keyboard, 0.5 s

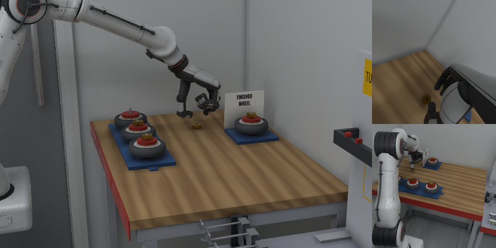R 28 551 1826, 0 100 0, 87 0 50, 23, tips 24 36 154, 24 98 157, 9 62 105, -14 57 94, -31 55 85. Base. Camera 590, -1 30 95, 100 2 0

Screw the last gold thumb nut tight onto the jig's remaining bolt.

> a3 f8 w2 x1
